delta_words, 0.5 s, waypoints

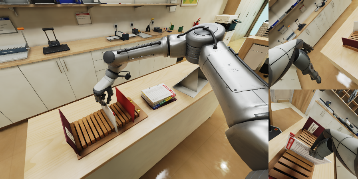R -151 426 427, 0 100 0, -81 0 -59, 0, tips 17 40 134, 17 61 135, 7 47 80, -11 43 71. L -573 209 158, 0 100 0, 25 0 -97, 104, tips 9 10 133, 25 -112 135, 6 -113 135, -11 -113 131. Base. Head -14 38. Camera 587, 0 62 79, 100 0 0

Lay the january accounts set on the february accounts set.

R left 2 down 6 near 1 tipaway 0t500501500i500500500m500500499r500500500 L right 0 B500500500
